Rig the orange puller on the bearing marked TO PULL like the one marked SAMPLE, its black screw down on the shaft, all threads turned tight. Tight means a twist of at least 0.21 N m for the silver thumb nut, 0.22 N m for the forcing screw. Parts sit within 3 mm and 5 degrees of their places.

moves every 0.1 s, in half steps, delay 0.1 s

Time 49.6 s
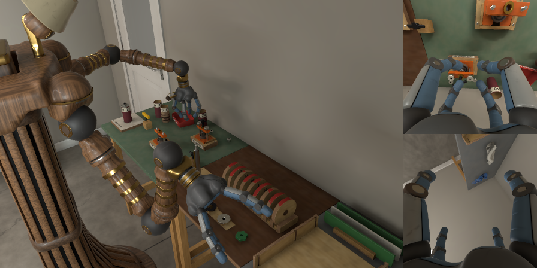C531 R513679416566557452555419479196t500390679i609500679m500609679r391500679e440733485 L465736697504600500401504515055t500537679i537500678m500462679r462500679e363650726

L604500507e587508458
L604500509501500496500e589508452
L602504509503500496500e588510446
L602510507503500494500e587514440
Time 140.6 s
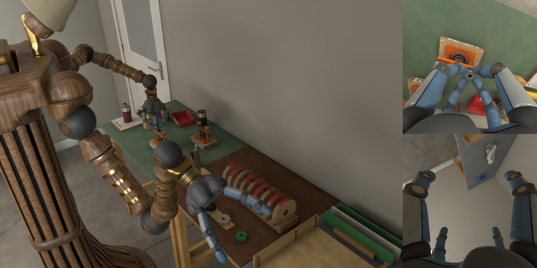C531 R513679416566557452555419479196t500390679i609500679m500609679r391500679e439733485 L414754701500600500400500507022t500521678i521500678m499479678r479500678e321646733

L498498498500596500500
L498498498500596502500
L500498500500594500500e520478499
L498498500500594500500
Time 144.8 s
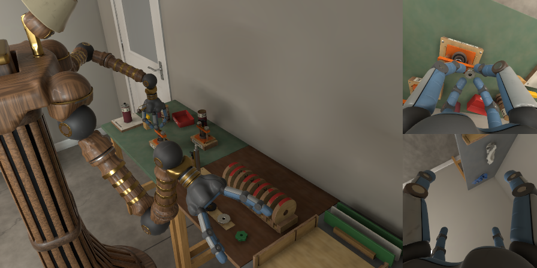C531 R513679416566557452555419479196t500390679i609500679m500609679r391500679e439732485 L414753701500600500404500471033t500526679i526500678m499474678r474500679e320648732

L496500499500404500500e492526499
L498500498500404500500
L500496500502404500500e494530497
L498500498500404500500
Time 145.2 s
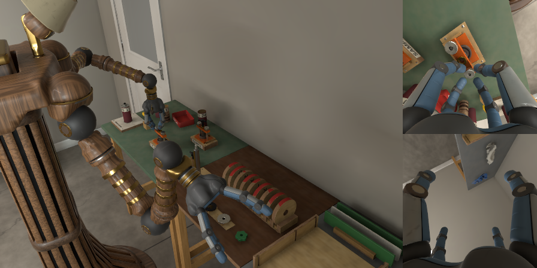C531 R513679416566557452555419479196t500390679i609500679m500609679r391500679e440733484 L414753701500600500442500419033t500526679i526500678m499474678r474500679e318653732

L498500500500404498500e493532495
L498500500500404498500
L498500498500404500500e495538493
L498502498500404500500
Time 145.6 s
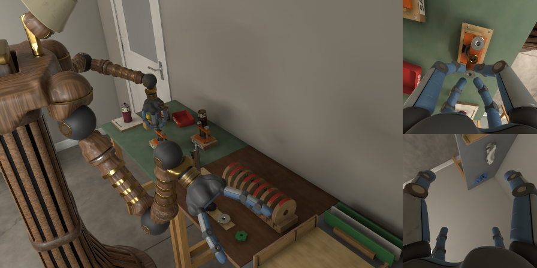C531 R513679416566557452555419479196t500390679i609500679m500609679r391500679e439733485 L413753701500600500522500402033t500526679i526500678m499474678r474500679e315663730

L498506498502412500500e497536492
L498504500502446500500
hold
hold
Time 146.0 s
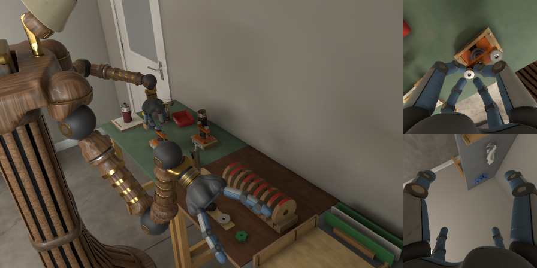C531 R513679416566557452555419479196t500390679i609500679m500609679r391500679e439733485 L413754701500600500567500426031t500525679i526500678m499474678r474500679e314668729

hold
Lt500496500i496500500m501504500r504500500
hold
Lt500496500i496500500m500504500r505500500
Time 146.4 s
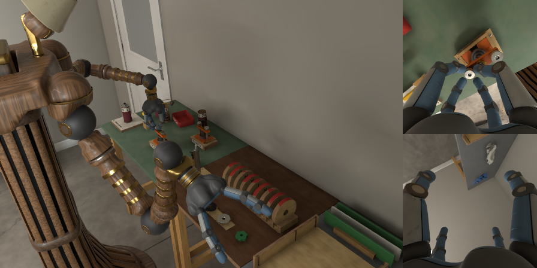C531 R513679416566557452555419479196t500390679i609500679m500609679r391500679e439733485 L414754701500600500568500426028t500523679i525500679m500475679r476500679e314668729

L498500498500504500500t500500499i499500499m500501499r501500499
L498500498500510500500t500497498i495500497m500505497r505500497
L498500500500520500500t500494497i491500495m500510495r509500495
L498498500500548500500t500493497i490501495m500510495r509500495e509480505
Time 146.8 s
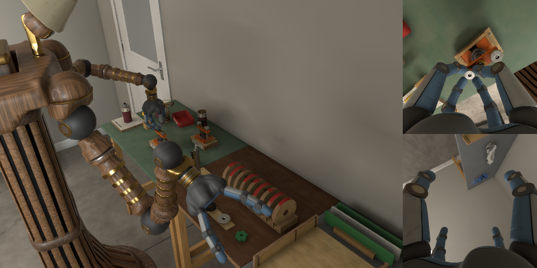C531 R513679416566557452555419479196t500390679i609500679m500609679r391500679e439733485 L413754701500600500563500423024t500522678i523499678m500478678r478500678e314668729

L498498498500580500500
L498498498500594500500e513458510
L498498498500594500500m501509496r508499496
L498498498500594500500
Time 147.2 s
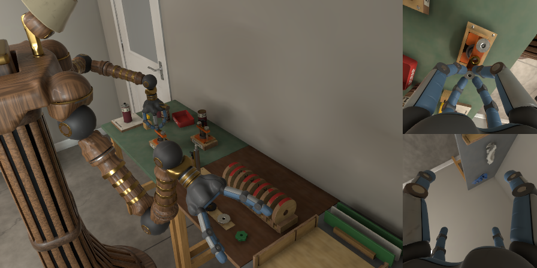C531 R513679416566557452555419479196t500390679i609500679m500609679r391500679e440733484 L414754701500600501499501400023t500521678i522499677m499478678r479501677e316659731

L498498498500596500500e515464506
L498498498500596500500
L498498498500594500500
L498498498500594502500e519468504
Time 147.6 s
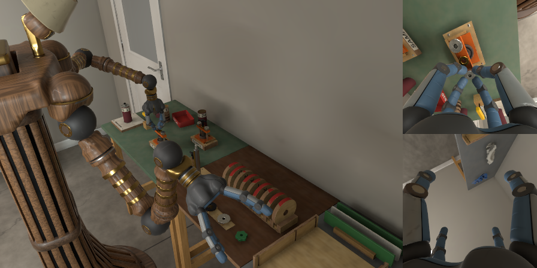C531 R513679416566557452555419479196t500390679i609500679m500609679r391500679e440733484 L413754701500600501439501421023t500521678i522499677m499478678r479500677e318653732

L498498498500594502500
L498498498500596500500i492503496m502509495r509499496
L498498498498596500500e514470502
L498498498500594502500
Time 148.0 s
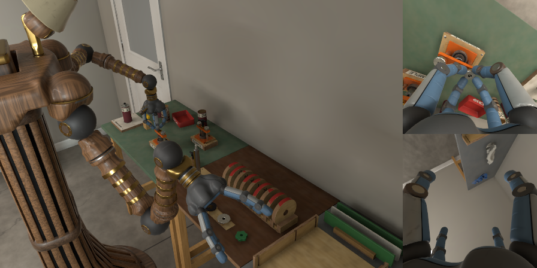C531 R513679416566557452555419479196t500390679i609500679m500609679r391500679e439733485 L413754701500600501402500482023t500521678i521499677m499478678r479500678e320647732

L498498498500594500500
L498498498500596500500e514476500
L498498498500596500500
L498498498500594500500
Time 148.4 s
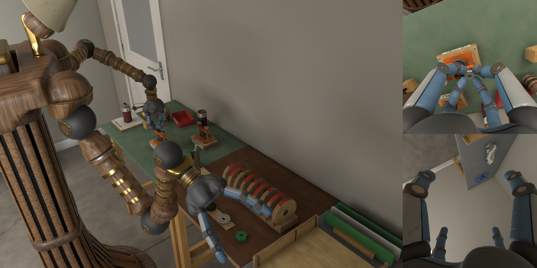C531 R513679416566557452555419479196t500390679i609500679m500609679r391500679e439733485 L413754701500600501420500561023t500521678i522500677m500478677r479500678e324640733

L498498498500594500500e516476500
Re500500502 L498498498500594502500
L498498498500594502500
L498498498500596500500e514482498
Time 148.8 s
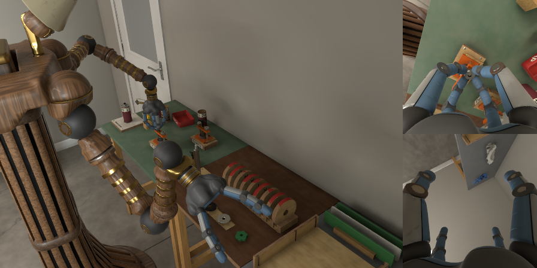C531 R513680416566557452555419479196t500390679i609500679m500609679r391500679e439733485 L413754701500600501472499596023t500521678i522500677m500479677r479500678e326635733

L498498500500596500500
L498498500500594500500
L498498500500594500500e512484498
L498498500500596500500
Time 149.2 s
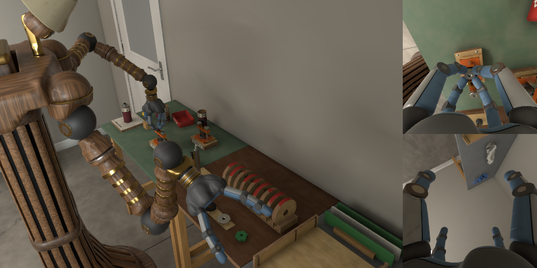C531 R513679416566557452555419479196t500390679i609500679m500609679r391500679e439733485 L413754701500600501544500590023t500521678i522500677m500479677r479500678e328632732

L498498500500596500500e512482498
L498498500500594500500
L498498500500594500500t500493496m503508496
L498498498500578500500m504508496r508496495e514488496
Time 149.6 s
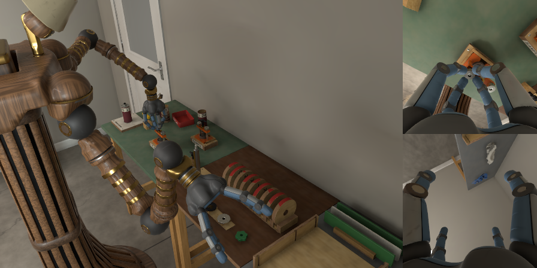C531 R513679416566557452555419479196t500390679i609500679m500609679r391500679e439733485 L414754701500600501593500537023t500521678i521499677m498479677r479502678e331628732

L498498498500540500500
Li492506496m507508496r507493496
hold
hold
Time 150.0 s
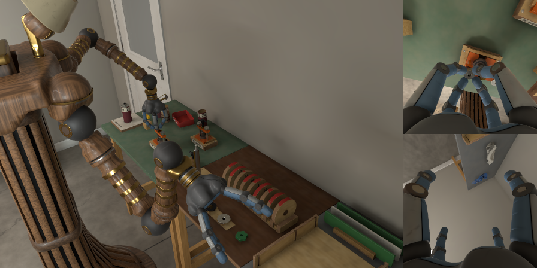C531 R513679416566557452555419479196t500390679i609500679m500609679r391500679e440733484 L414754701500600501599500512022t500521678i522499677m499479677r480500677e332626731

Lt500496498i495502498m502504498r503499499
L496498501500494500500t500499500i500499500m498500500r500501500
L496494499500460500500t500501500i501498500m497499500r499501500
L496494499500424500500t500501500i502498500m498498500r499501500
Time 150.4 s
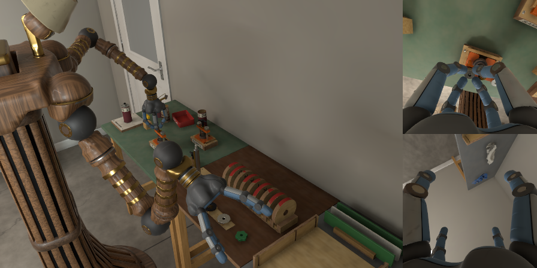C531 R513679416566557452555419479196t500390679i609500679m500609679r391500679e440733484 L413754701500600500598500518024t500522678i522500678m500478677r479500677e332626731

L496496499500408500500t500502499i502499500m499497500r498501500e494512503
L496498499500406500500t500503500i503500500m500497500r497500500
L498498498502406500500i502500500e496514502
L500500498502406498500t500503500i502500500m500498500r497500500
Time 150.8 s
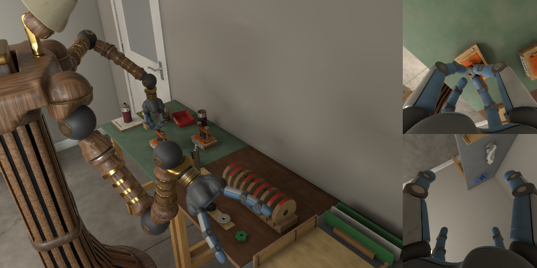C531 R513679416566557452555419479196t500390679i609500679m500609679r391500679e440733484 L413753701500600500556500583030t500525678i525499678m499475677r477500677e329629732

L500506500500406498500t500503500i502501501m501498501r497500501e494522503
L498512500500412500500t500502501i502501501m501497502r497500502
L498508500500446500500t500501501r497500502
L498502498500482500500
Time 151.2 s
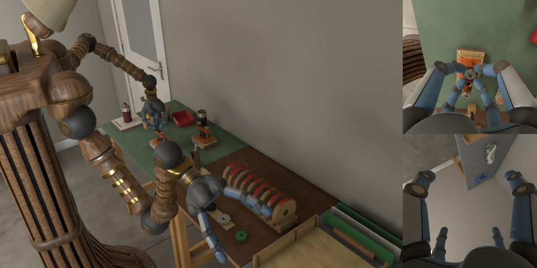C531 R513679416566557452555419479196t500390679i609500679m500609679r391500679e439733485 L413755701500600500502500600035t500527679i527500678m499473678r474500678e328633732

Lt500501500
Li501500500
Lt500497500i498500500m500503500r503500500
L500498500t500491500i492500500m500509500r508500500
L500498502t500488500i489500500m500511500r511500500
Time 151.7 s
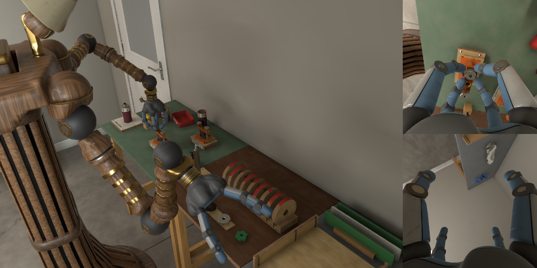C531 R513679416566557452555419479196t500390679i609500679m500609679r391500679e439733485 L413755701500600501499499600035t500528679i527500678m500473679r473500679e327634732

L500498502498502498500t500494497i491500496m500510495r510500495
Lt500488491i481500488m500520487r520500487
Lt500479485i469501478m500532477r531500478
L500496498502504500500t500478485i468501477m501533476r533500477
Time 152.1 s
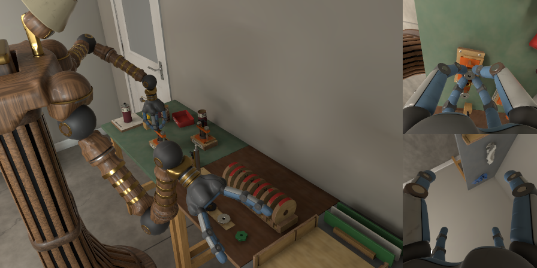C531 R513679416566557452555419479196t500390679i609500679m500609679r391500679e439733485 L413755701500600500500500600022t500521678i521499678m499479678r479500678e327634732

L498494498502514500500i469501478m501532477
L498494498500524500500
L498496500500530500500t500479487
L498496500500532500500m503532478r532498478e512492498
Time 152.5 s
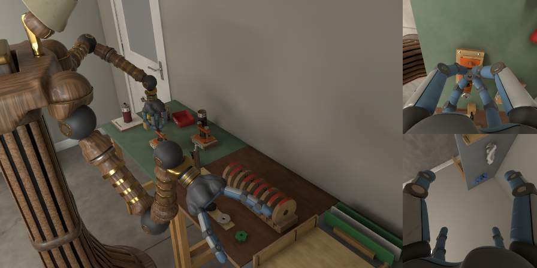C531 R513679416566557452555419479196t500390679i609500679m500609679r391500679e439733485 L413755701500600500512500599021t500520677i520498677m497480677r480502678e327634732

L498494498500530500500i470504480m505532478r532496478
L500494498500530500500i470506480
L500496498500530500500i470508480m507532478r532493478
L498496500500530500500
